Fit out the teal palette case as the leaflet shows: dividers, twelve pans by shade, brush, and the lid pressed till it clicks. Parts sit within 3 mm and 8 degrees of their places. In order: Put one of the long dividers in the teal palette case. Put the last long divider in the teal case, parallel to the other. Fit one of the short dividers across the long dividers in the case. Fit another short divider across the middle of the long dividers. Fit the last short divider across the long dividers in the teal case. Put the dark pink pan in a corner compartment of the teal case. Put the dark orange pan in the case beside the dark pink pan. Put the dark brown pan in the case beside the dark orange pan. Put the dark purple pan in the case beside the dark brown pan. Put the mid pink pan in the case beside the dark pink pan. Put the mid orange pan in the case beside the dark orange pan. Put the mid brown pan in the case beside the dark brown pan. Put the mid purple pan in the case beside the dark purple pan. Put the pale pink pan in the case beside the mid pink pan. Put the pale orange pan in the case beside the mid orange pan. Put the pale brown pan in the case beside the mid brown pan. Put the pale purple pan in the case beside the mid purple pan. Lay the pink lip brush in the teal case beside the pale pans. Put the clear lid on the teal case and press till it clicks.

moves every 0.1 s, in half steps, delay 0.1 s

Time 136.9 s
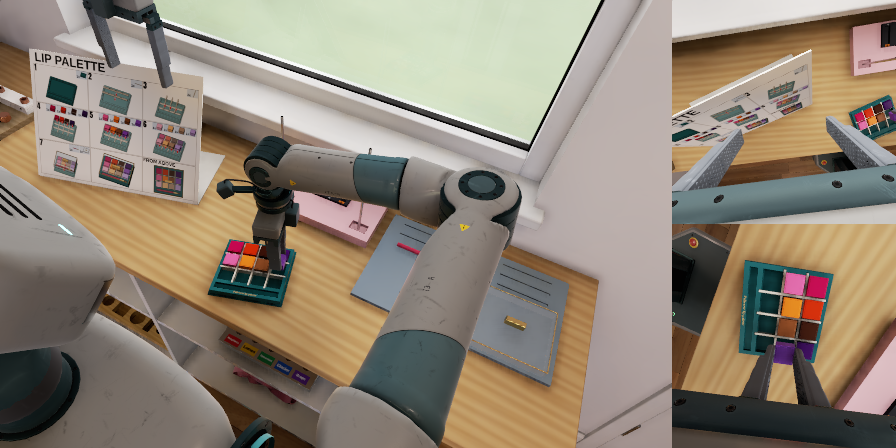C549 R482692385500600499515501599028e556609347 L409627451500600500589500455128e347584398

hold
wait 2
R501506499e500498500
R501514499e500504500
R501520499
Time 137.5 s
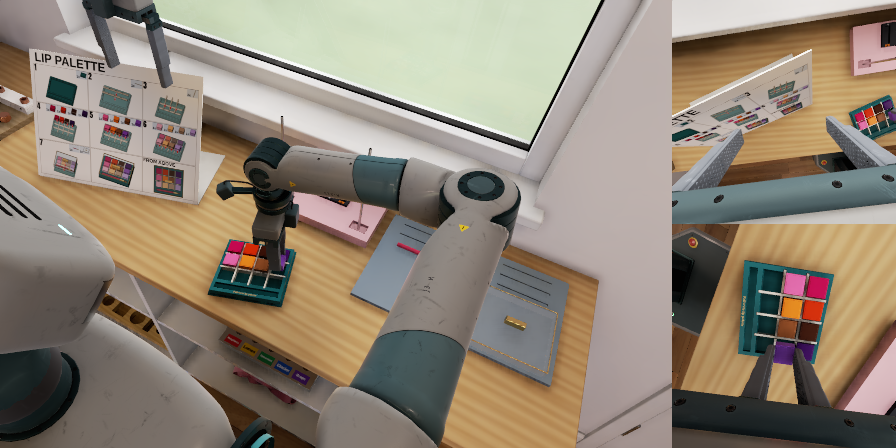C549 R482692385500600499515500599028e556609347 L409627451500600500589500455128e347584398

R501520499
R501516499
R500514497
R500508497
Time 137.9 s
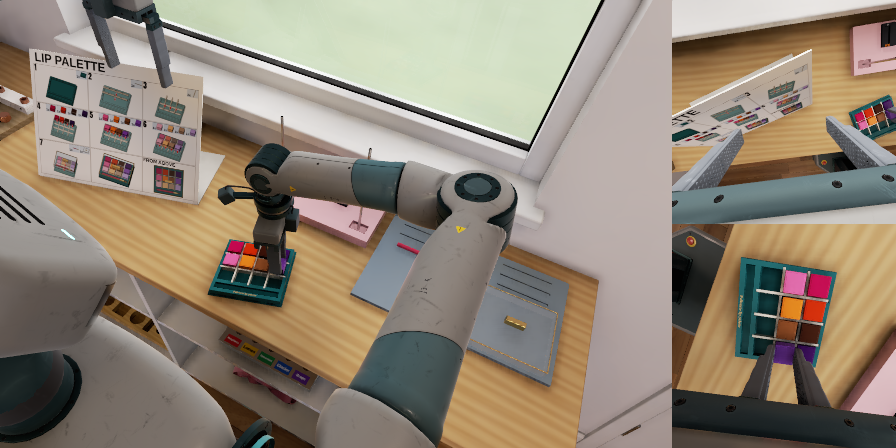C549 R482696385500600499515501599028e556611348 L409627451500600500589500455128e347585398

hold
hold
hold
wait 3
R501500499501500501510
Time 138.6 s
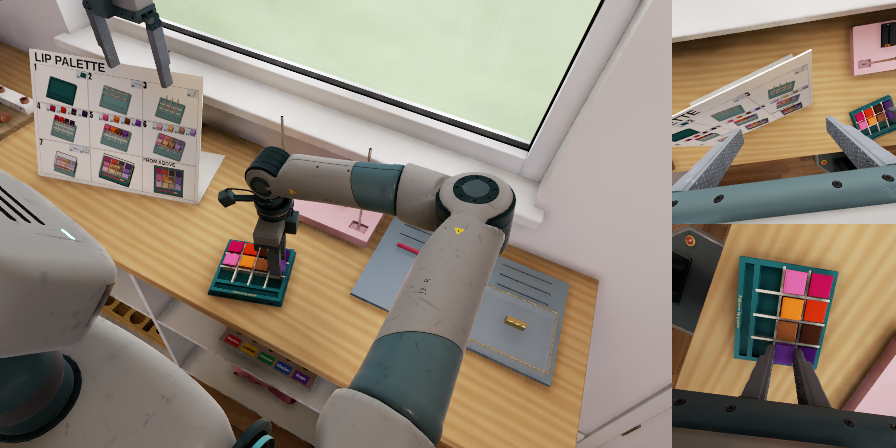C549 R482697385500600499515500599028e556611348 L409627451500600500589500455128e347585398

R501500499501500501507
hold
hold
R500494497
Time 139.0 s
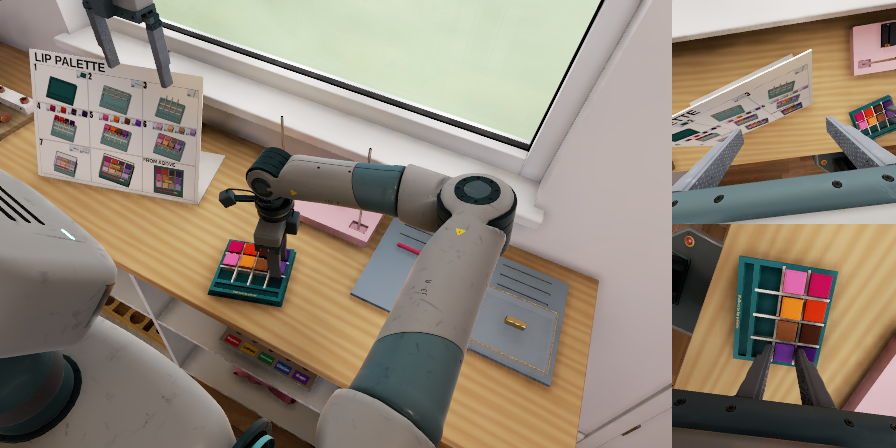C549 R482697385500600500515500599035e556611347 L409627451500600500589500455128e347585398

R500482497
R504464496
R527442492500504500500
R556430487500506500503
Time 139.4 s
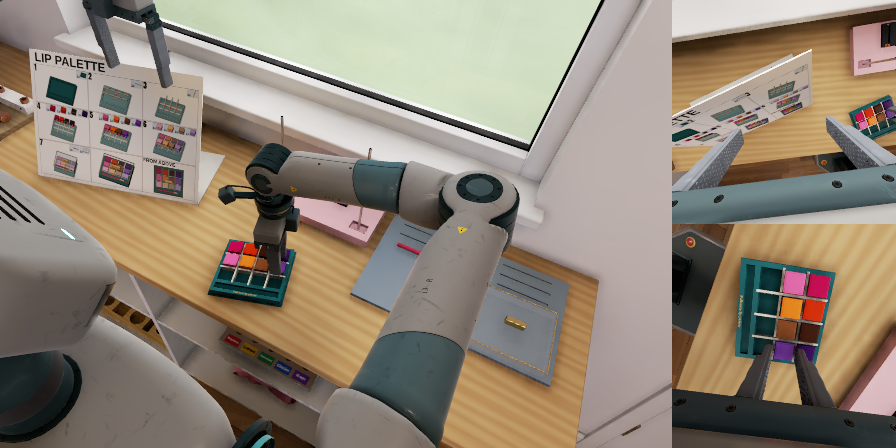C549 R483693385500600500516500599035e557609347 L409627451500600500589500455128e347585398

R591436482500510500500
R618454477500512500500
R637474475500514500500
R644486473499516499500
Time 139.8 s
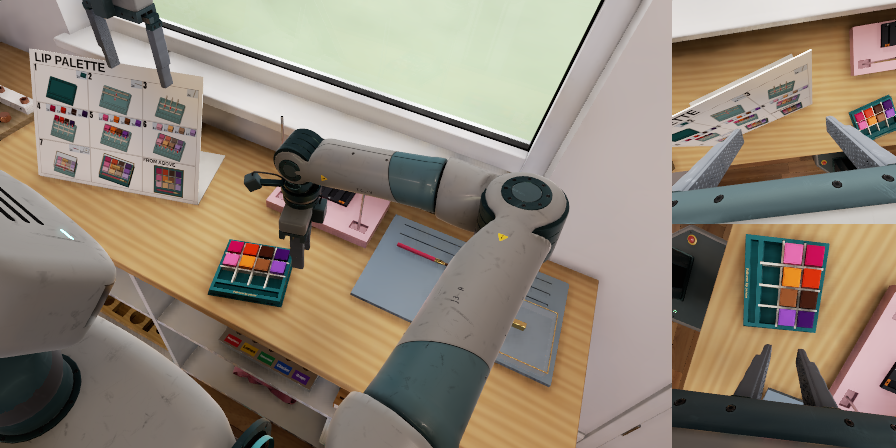C549 R500684382500600501522500598038e571603337 L409627451500600500589500455128e347585398

R644494473499516499500e592496414
R644496473499516499503e584498414
R645498475500516500500e578500412
R645500475500516500500e572502409
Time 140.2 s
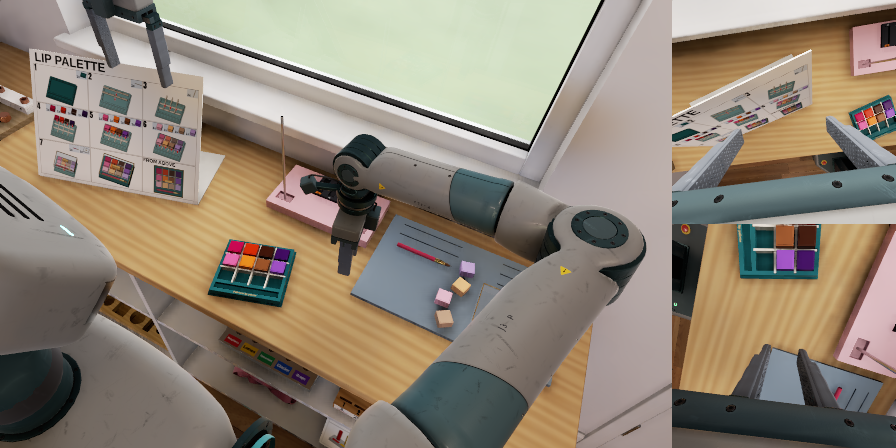C549 R524683379500600500531500595041e587603322 L409627451500600500589500455128e347584398

R645500475500514500500
R644500473500514497500
R643500471500514497500
R641502468500516497500
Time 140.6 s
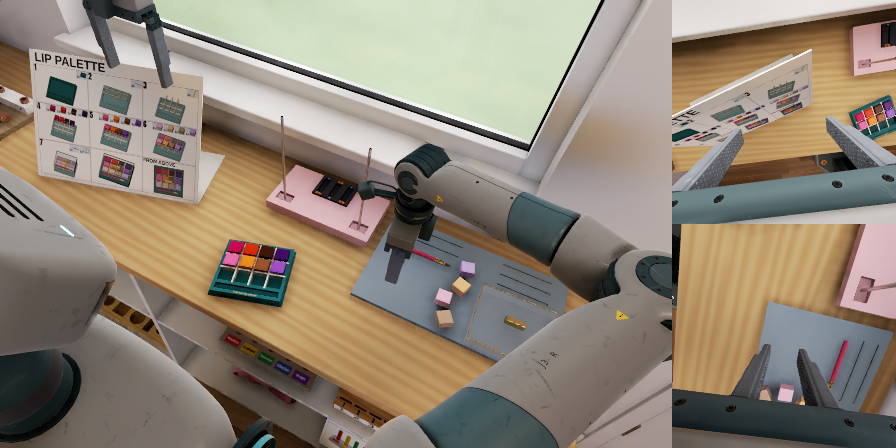C549 R545684375500600500538500593041e595603310 L409627451500600500589500455128e347584398

R631514469500514500500
R614526473500512500500e531516435
R582538481500508500500
R546540489
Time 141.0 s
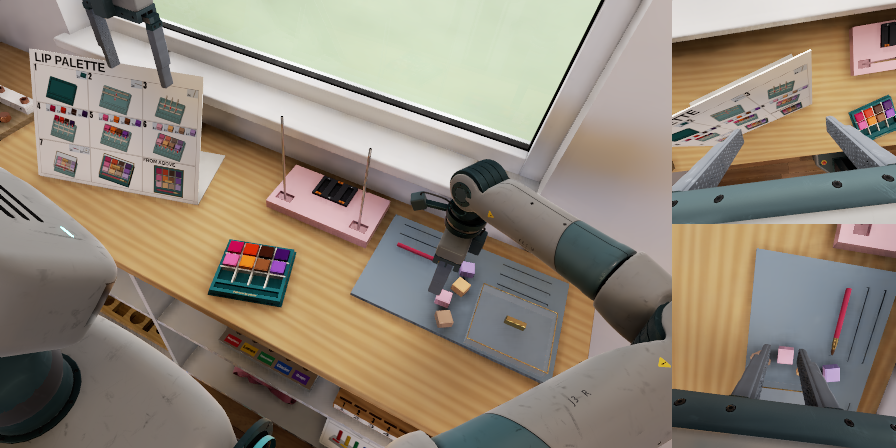C549 R566687371500600500545500589041e603605296 L409627451500600500589500455128e347584398

R520530494
hold
hold
hold
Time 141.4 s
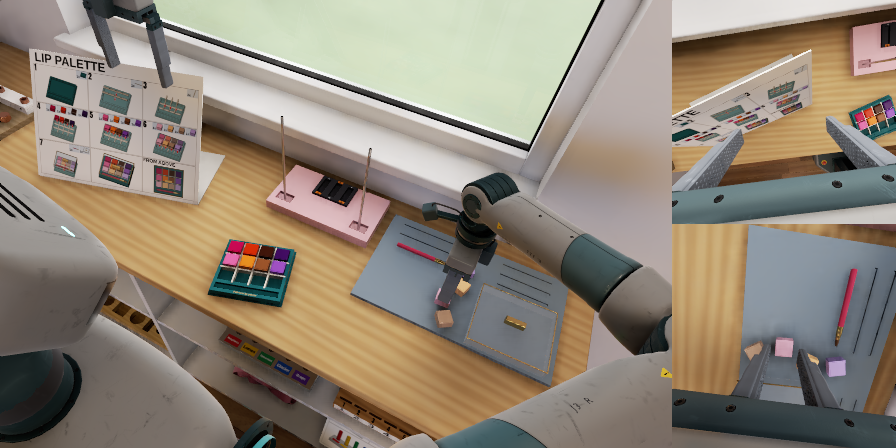C549 R570691370500600500546500589041e604608293 L409627451500600500589500455128e347584398

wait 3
R499498499
hold
hold
R499504499500498500494
R499512499500494500500
R499526499500492500500
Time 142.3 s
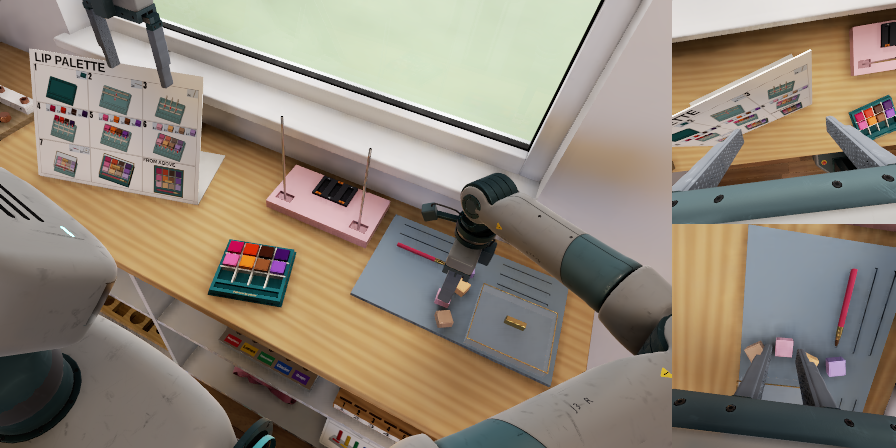C549 R570691370500600500546500589035e604608293 L409627451500600500589500455128e347584398

R500534497500490500500
R500532497
R500524497
hold
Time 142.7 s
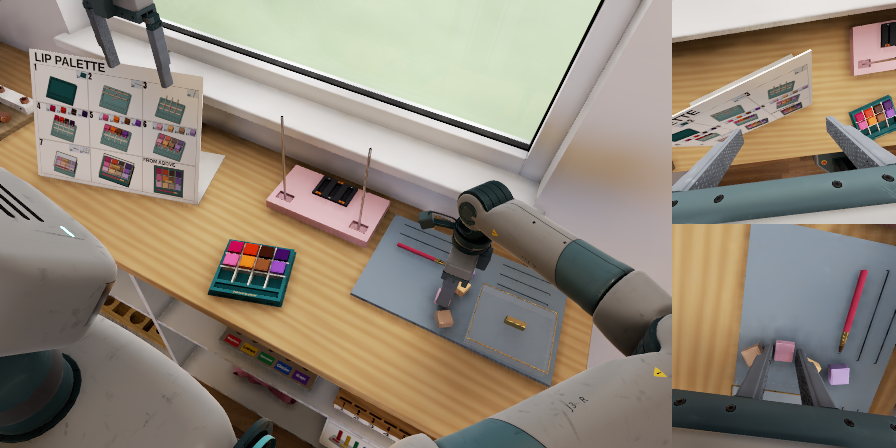C549 R570697370500600500541500591035e604611294 L409627451500600500589500455128e347584398

hold
hold
R499500499500500500465
hold
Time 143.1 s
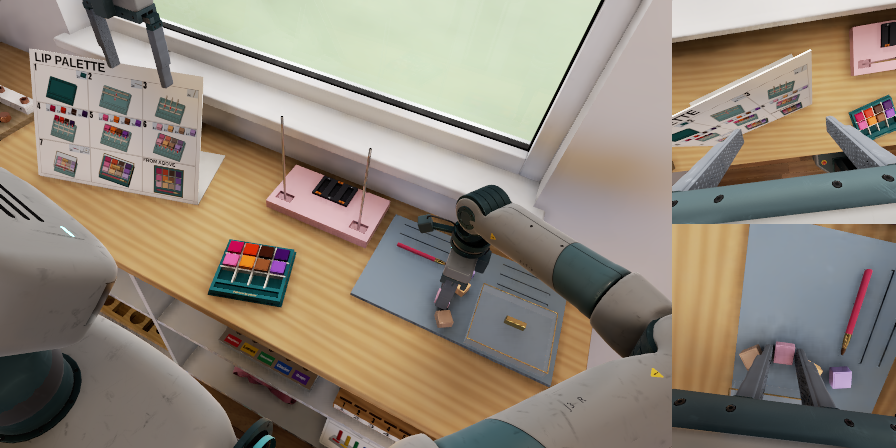C549 R570698370500600500541500591035e604612294 L409627451500600500589500455128e347584398

hold
R501498499
hold
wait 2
R500484497
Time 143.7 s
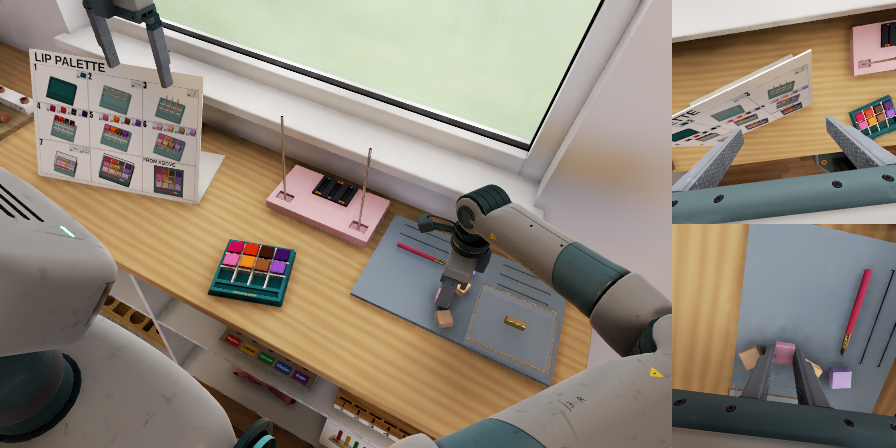C549 R570698370500600500541500591028e604612294 L409627451500600500589500455128e347584398

R497466497
R483436500501504499500
R463416501500512500500e492454514
R428416503500522500500
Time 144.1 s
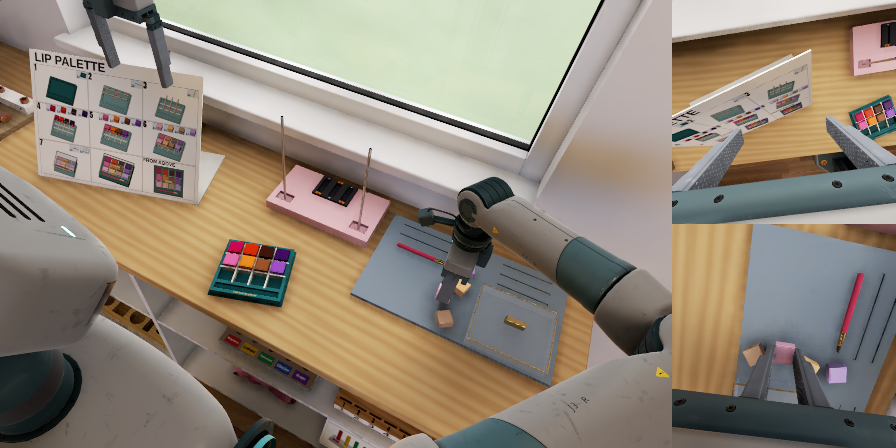C549 R568690370500600500543500590028e604607294 L409627451500600500589500455128e347584398

R398432506500532500500
R374456508500540500500
R364474509500544500500
R359488510499546501500
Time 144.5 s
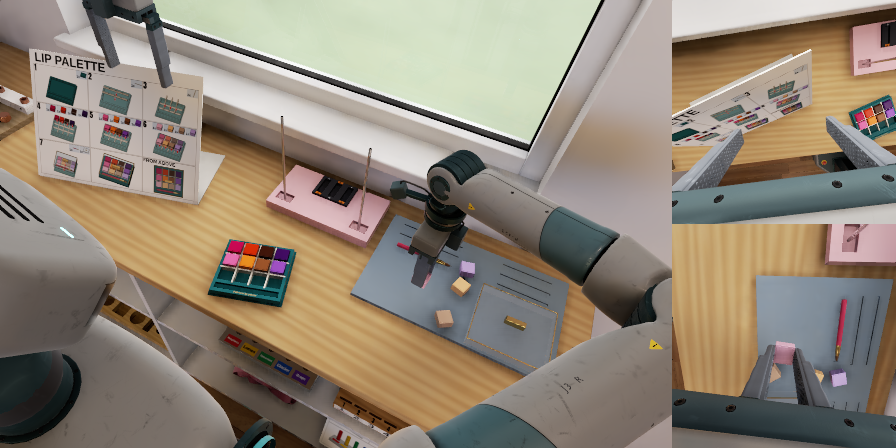C549 R549681372501600500561499579028e599602304 L409627451500600500589500455128e347584398

R357494508499546501500e443490592
R356498507500546503500e439492591
R359498507501546501500e429488593
R359498507501546501500
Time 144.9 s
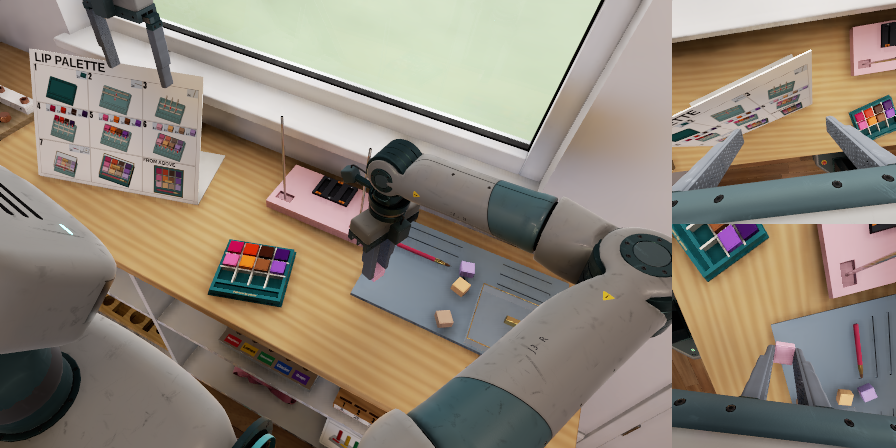C549 R528681373501600500578500563028e591600315 L409627451500600500589500455128e347584398

R359498507501546501500
R357496508501546501500
R359498510500546500500
R357498511500546500500
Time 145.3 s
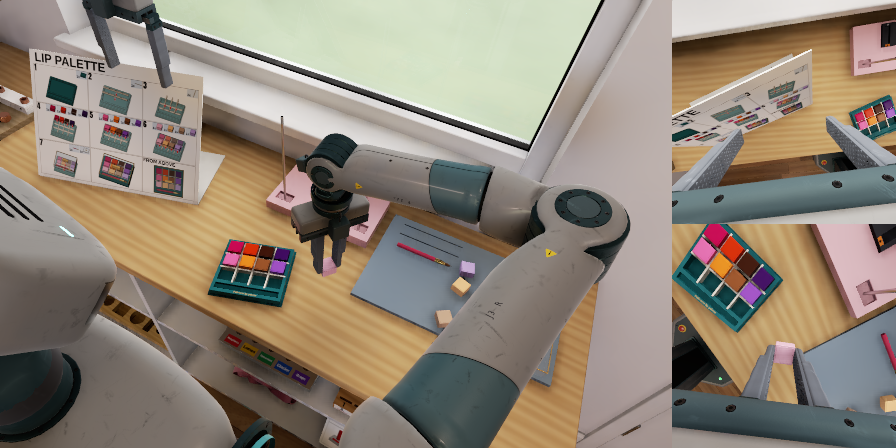C549 R502680375501600500593500537028e574598334 L409627451500600500589500455128e347584398

R359498512501548501500
R357498514501546501500e389498574
R360500514501546501500e383498568
R363506514501544501500e380504563
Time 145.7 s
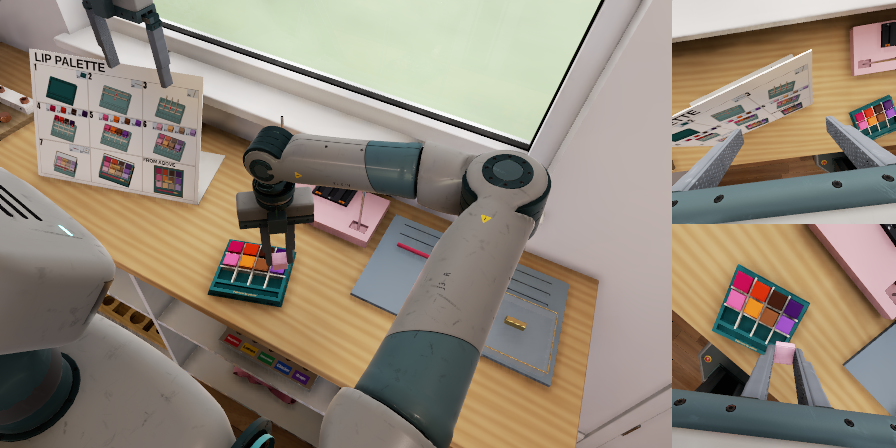C549 R478681378501600499599499511028e555598347 L409627451500600500589500455128e347584398

R372516513501542501500e386512554
R390534512501536501500
R413550508501530501500
R444556504501520501500
